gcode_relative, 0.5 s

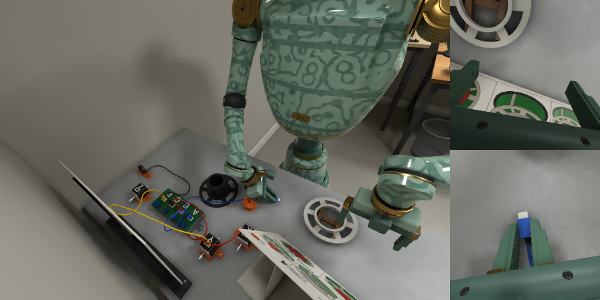R 307 -8 18, -25 50 -83, 90 44 0, 15. L 351 271 150, 1 0 -100, 0 100 0, 110. Base. Camera 714 188 697, -53 -51 -68, -59 79 -13

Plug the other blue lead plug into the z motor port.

T1 G91 G1 X4.7 Y-7.0 Z57.3 A-0.3 B-4.3 C1.4 S0.0
